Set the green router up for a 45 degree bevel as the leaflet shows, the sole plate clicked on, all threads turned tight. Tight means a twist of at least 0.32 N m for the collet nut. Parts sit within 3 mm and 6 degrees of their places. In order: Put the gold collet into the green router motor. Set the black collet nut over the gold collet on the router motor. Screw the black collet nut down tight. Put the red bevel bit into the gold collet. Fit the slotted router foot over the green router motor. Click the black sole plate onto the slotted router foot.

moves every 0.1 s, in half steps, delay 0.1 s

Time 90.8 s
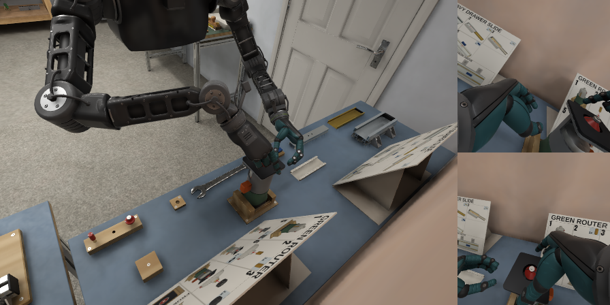C545 R535616365538588526556500417064t515493624i515601625m506543574r490540566e412589370 L556634383464547419408500540030t515476625i521431625m504431625r488430622e541622521

R500502500t500513500
R500502500500500502500t500510500i500490500
R500502500498500502500t500510500i500491500
Rt500513500i500488500m500500499r500500499
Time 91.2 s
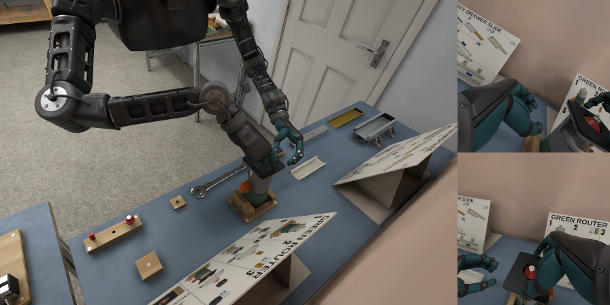C545 R535617364538589526556500417041t515508625i515584626m506544574r490540566e412589370 L556634383464547419408500540030t515476625i521431625m504431625r488430622e541622521

Rt500503500i500498500m500500501r500500501
R500502500500500502500t500504499i500494499m500500501r500501500
Rt500498500i500502500r500500501
R502502500498498502500e504490496
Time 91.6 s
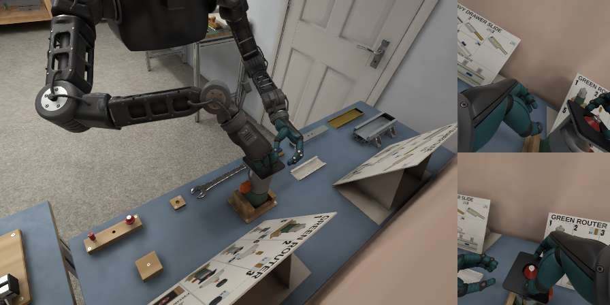C545 R535617364537589526556500417030t515515624i515577625m506543575r490541566e412589370 L556634383464547419408500540030t515476625i521431625m504431625r488430622e541622521

R502502502498498502500
R500500500498500502500
R500500500r500500499
hold
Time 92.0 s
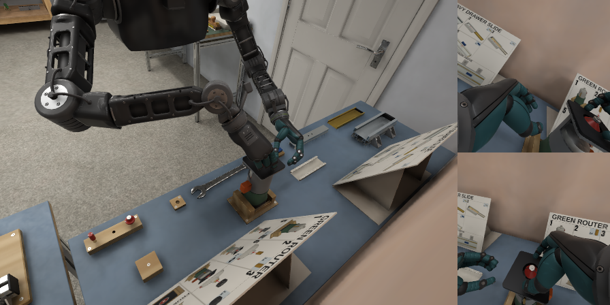C545 R535617365536590525557500418034t515513625i515580626m506544575r490540566e413588369 L556634383464547419408500540030t515476625i521431625m504431625r488430622e541622521

R500502500500500502500
hold
R500502500
R500506500498500500500
R500512500
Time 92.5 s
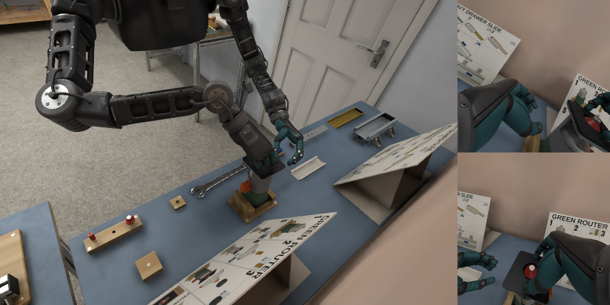C545 R535617364535590524557500418034t516513625i515580626m506544575r490540566e413588369 L556634383464547419408500540030t515476625i521431625m504431625r488430622e541622521

R500518502t499501499
R500524502i499501499
R498528504
R498532504t498503500
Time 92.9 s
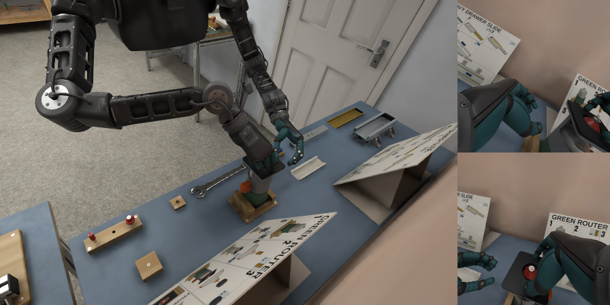C545 R535618364536590524557499418036t516511624i516579625m506544575r490540566e413588370 L556634382464547419408500540030t515476625i521431625m504431625r488430622e541622521

R498534504t497504500
R498536504t497505501i499502501
R498538506t496506501i499503501
R497542508
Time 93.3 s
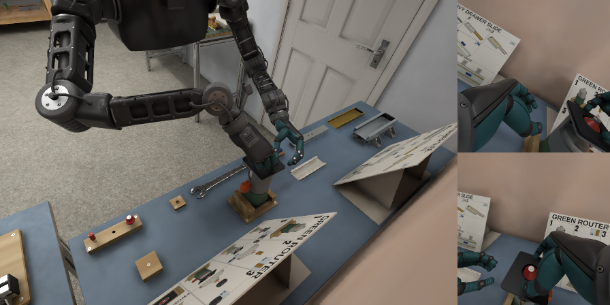C545 R535618363536590524557500418036t517509624i515578625m506544575r490540566e413588370 L556634382464547419408500540030t515476625i521431625m504431625r488430622e541622521

Rt495508500i499505500
R497544508t495509500
Rt494509500i498506501
Rt494510500
Rt493510500i498506501
Rt494511499i499507500
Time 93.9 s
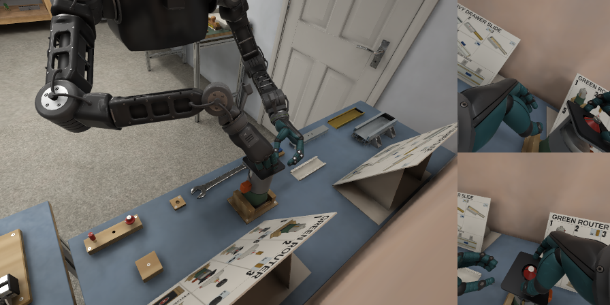C545 R535618364536590525557500418035t517511625i515578625m506544575r490540566e413589370 L556634382464547419408500540030t515476625i521431625m504431625r488430622e541622521

Rt493505500i499514500
R496540506500502502500t492491500i499528497
R496534506t491479498i500539492
R496528506502500500500t491475496
R495520512t490475493i501505499
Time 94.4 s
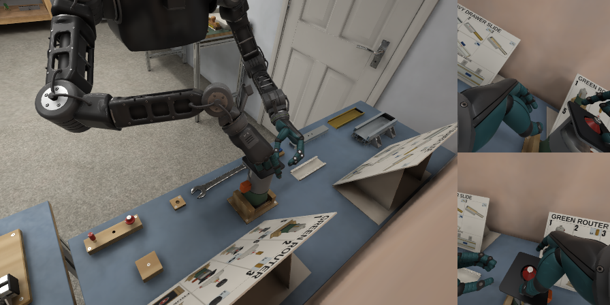C545 R536618363536590526557501418063t517501625i515614619m506544575r490540566e413589370 L556634382465547419408500540030t515476625i521431625m504431625r488430622e541622521

R491510511500500496500t490480493i500493504
R496490502t499494498i500491505
R502482494500500494500t505503503
R500486496t506505504
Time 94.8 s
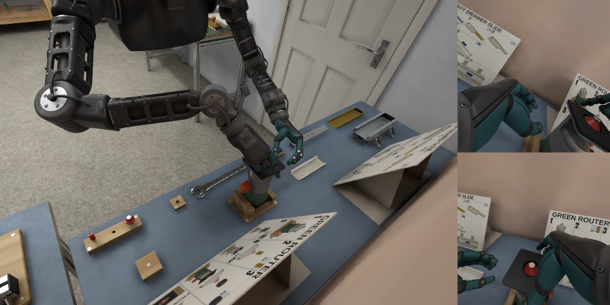C545 R535618364538589526557500418077t510484621i515607623m506544575r490540566e411589370 L556634383464547419408500540030t515476625i521431625m504431625r488430622e541622521

R498494500502500498500
Rt502502501
hold
hold
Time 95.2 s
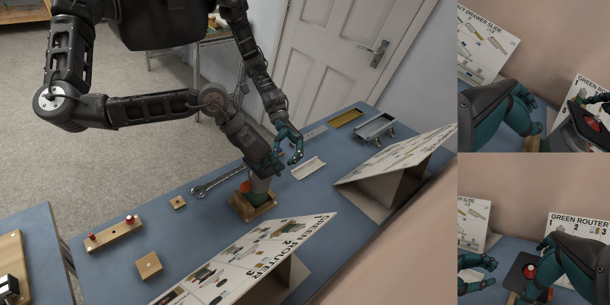C545 R534617364539588527557500418072t514488623i515606623m506544575r490540566e411589370 L556634383464547419408500540030t515476625i521431625m504431625r488430622e541622521

hold
hold
R500506500
R498514498502500498500
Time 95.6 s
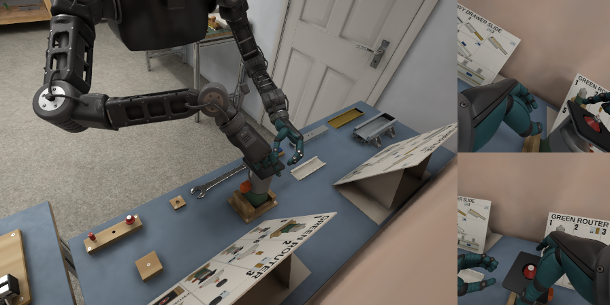C545 R534618364539588527557500418072t515487623i515606623m506544575r490540566e411589370 L556634383464547419408500540030t515476625i521431625m504431625r488430622e541622521

R496518498504500496500
R496516498
R498510500502500498500
hold
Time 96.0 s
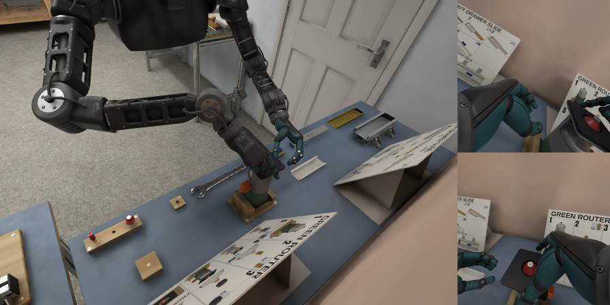C545 R534621364540587529557501418072t515487623i515606623m506544575r490540566e409591371 L556634383464547419408500540030t515476625i521431625m504431625r488430622e541622521

hold
hold
R502502498t500511502i500489502
R502504498t500504501i500490503m500500499
Rt500502501i500492501
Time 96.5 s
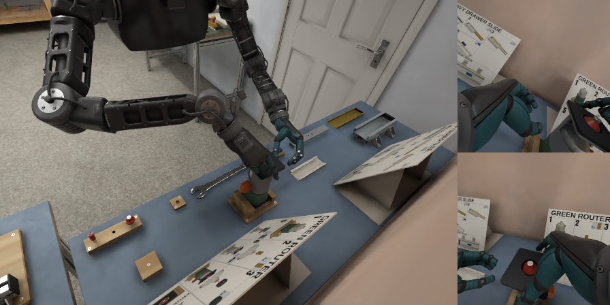C545 R534621364541587529557501418063t515493624i515600625m506544575r490540566e409591371 L556634383464547419408500540030t515476625i521431625m504431625r488430622e541622521

Rt500502501i500497501
Rt500510502i500492501m500500498r500500499
Rt500516503i500487502m500500497r500500497
Rt500516502i500485501m500500497
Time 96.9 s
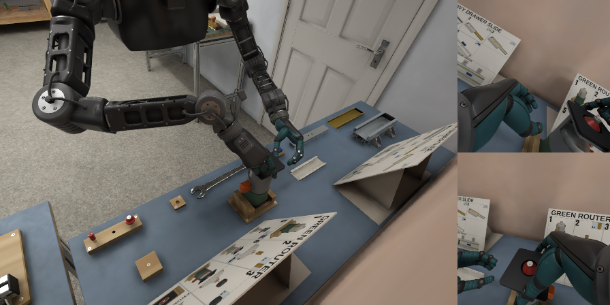C545 R534621364541587529557501418061t515494625i515596626m506544573r490540565e409591371 L556634383464547419408500540030t515476625i521431625m504431625r488430622e541622521

Rm500500497r500500497
Rt500514502i501486502m500500497r500500497
Rm500500497
Rm500500497r500500497
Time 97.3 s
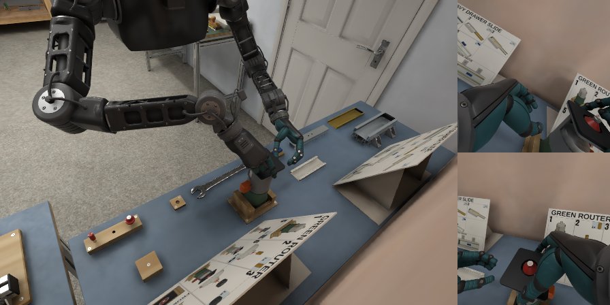C545 R534621364541587529557501418060t515495625i515596626m506544568r490540561e409591371 L556634383464547419408500540030t515476625i521431625m504431625r488430622e541622521

R500498500
R500496500m500500497r500501497
R500494500
hold
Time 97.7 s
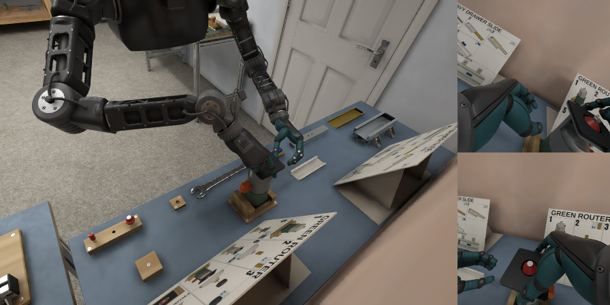C545 R534621364541587529557501418060t514495625i515596626m506544565r490541557e409591371 L556634383464547419408500540030t515476625i521431625m504431625r488430622e541622521

Rm500501498r500501499
hold
hold
R500502500t501514502i500485501r500501499
R500506500
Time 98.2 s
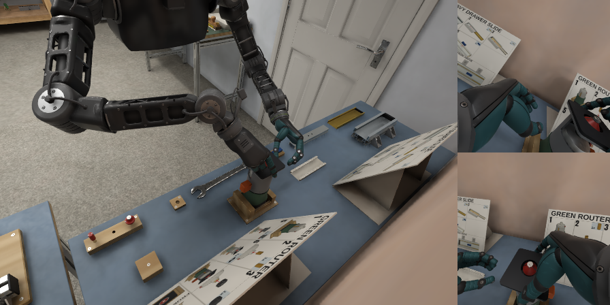C545 R534620364541587529557501418060t514495625i515595626m506545563r490542556e409591371 L556634383464547419408500540030t515476625i521431625m504431625r488430622e541622521

R500506500
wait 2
Rt500507501i500493501 L502498504
R500500500t499500500i500501500 L505494510
Rt500498500i500502500 L505492514
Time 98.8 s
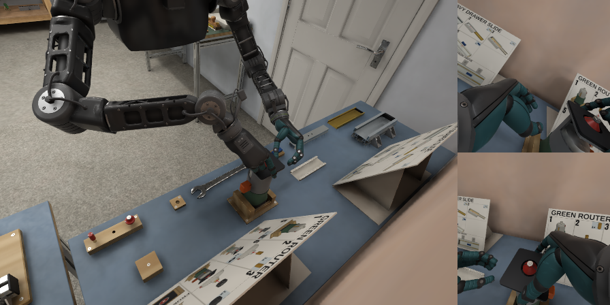C545 R534621364541587529557501418061t515494624i515595626m506545563r490543556e409591371 L556634383464547419408500540030t515476625i521431625m504431625r488430622e541622522

Rt500496499i500504500 L505490516
Rt500496499i500507498m500499503r500499502 L507490518
R498496500t501496499i501507498m500500506r500499505 L510488521
R494482496m500500506r500499505 L512488523
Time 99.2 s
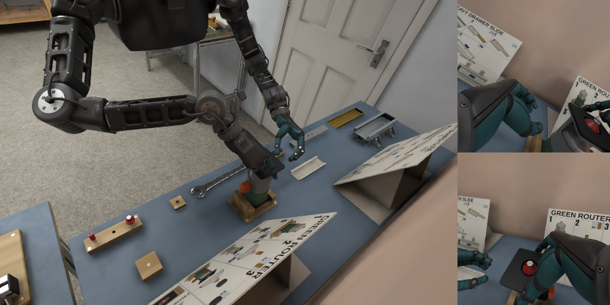C545 R534621364541587529557501418068t514489623i515602625m506544565r490542557e409591371 L557632387465547419408500540030t515476625i521431625m504431625r488430622e543620526

R485464489m500500506r500499506e485480489 L510486523
R468446476i500501500m500499505r500499505e471470482 L510486521
R449436466m500499504r500499504e455466481 L509486519
R433444455e439470484 L507492518
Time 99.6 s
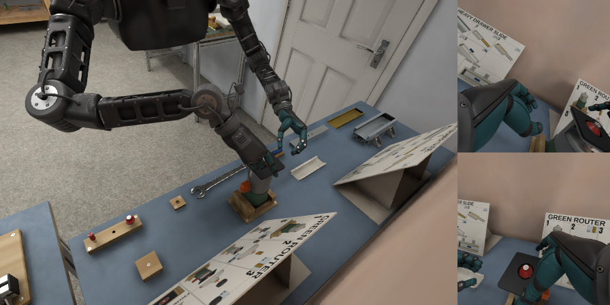C545 R529613361541587529557500418072t515488623i516606624m506543572r490541564e404586368 L560629391465547419408500540030t515476625i521431625m504431625r488430622e545618530

R426458449500500500500r500500501e431472489 L505490516
R432472453r500500501e437478495 L505494514
R449480466e452482497 L505494510
R473490482
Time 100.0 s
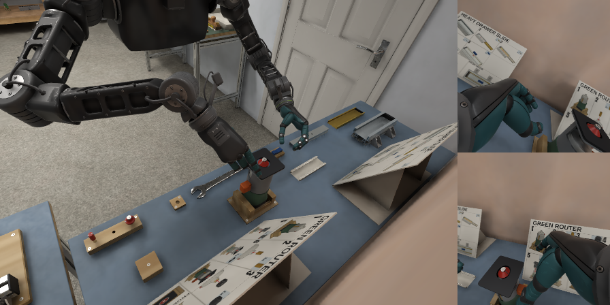C545 R516605351541587529557500418072t515488623i515606624m506543574r490540566e391581366 L561628394464547419408500540030t515476625i521431625m504431625r488430622e546617533

L502498502
hold
hold
hold
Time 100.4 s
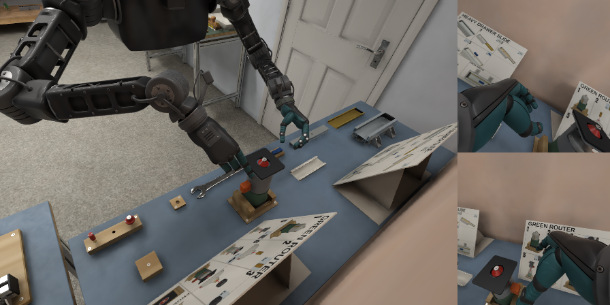C545 R513604350541587529557500418072t515488623i515606624m506543574r490540566e390581366 L561627395464547419408500540030t515476625i521431625m504431625r488430622e546616533

hold
hold
hold
hold
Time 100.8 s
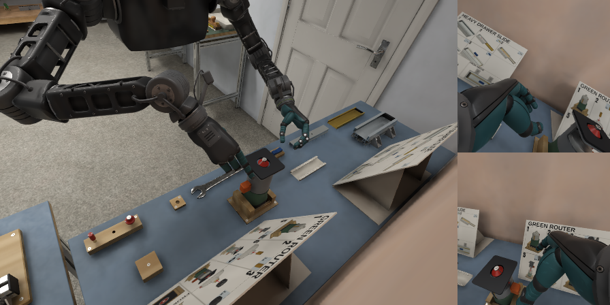C545 R513604350541587529557500418072t515488623i515606624m506543574r490540566e390581366 L561627395464547419408500540030t515476625i521431625m504431625r488430622e546616533

hold
hold
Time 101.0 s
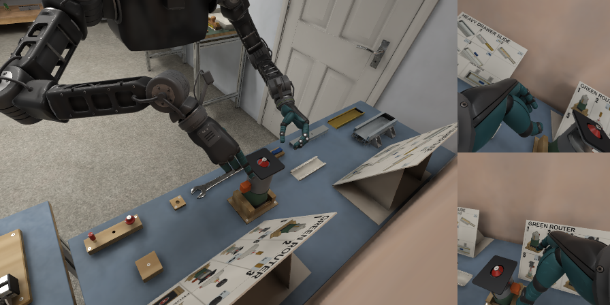C545 R513604350541587529557500418072t515488623i515606624m506543574r490540566e390581366 L561627395464547419408500540030t515476625i521431625m504431625r488430622e546616533

hold
hold
hold
hold
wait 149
done
